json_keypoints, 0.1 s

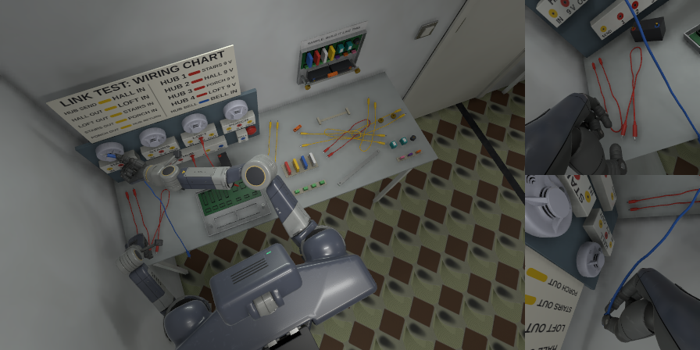R 683 247 432, 78 55 29, 8 37 -92, 0, tips 15 37 124, 16 54 126, 7 45 63, -10 42 57, -22 41 52. L 425 342 139, -18 -2 -98, -98 -5 18, 14, tips 17 -26 107, 17 -67 108, 6 -43 74, -10 -40 66, -21 -39 59. Base. Camera 25 -14 1474, 33 -14 -93, -46 -89 -3
{"right": {"points": [588.5, 181.6, 397.1, 681.9, 243.7, 441.0, 683.5, 251.1, 422.5], "thumb": [14.6, 37.1, 124.1], "index": [16.4, 54.0, 126.2], "middle": [6.6, 45.1, 63.3], "ring": [-9.8, 42.3, 56.7], "little": [-21.9, 41.2, 51.7]}, "left": {"points": [446.3, 343.4, 256.8, 408.1, 340.6, 141.8, 441.4, 342.4, 135.7], "thumb": [17.2, -26.4, 106.8], "index": [17.2, -67.3, 107.9], "middle": [5.8, -43.2, 73.9], "ring": [-9.9, -40.1, 65.8], "little": [-21.5, -38.6, 59.4]}, "base": [0.0, 0.0, 0.000]}

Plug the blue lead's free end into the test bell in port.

{"right": {"points": [590.7, 182.1, 418.5, 684.0, 244.2, 462.5, 685.6, 251.8, 443.8], "thumb": [16.0, 46.2, 121.3], "index": [17.9, 44.6, 123.1], "middle": [6.6, 45.2, 63.2], "ring": [-9.9, 42.5, 56.5], "little": [-21.3, 40.4, 52.4]}, "left": {"points": [446.3, 343.3, 256.6, 408.0, 340.6, 141.6, 441.5, 342.5, 135.5], "thumb": [17.1, -26.5, 106.8], "index": [17.7, -67.8, 107.9], "middle": [5.7, -43.2, 74.0], "ring": [-9.9, -40.1, 65.9], "little": [-21.2, -38.6, 59.4]}, "base": [0.0, 0.1, 0.000]}
